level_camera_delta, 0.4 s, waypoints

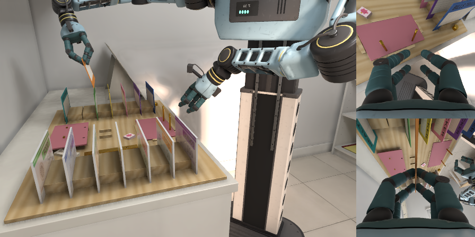R -334 102 891, 35 86 -36, 92 -26 29, 0, tips 19 -5 129, 19 5 131, -19 5 131, -19 -6 131. L 26 254 839, -62 71 32, 20 -25 95, 19, tips 19 18 131, 19 -18 131, -19 -18 131, -19 18 131. Base. Camera 1140, -1 34 94, 100 2 0

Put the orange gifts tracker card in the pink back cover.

R596530443516500446500t500531475i500454450m500455451r500546450 L500500500500500500501t500500500i500500500m500500500r500500499 B500500500
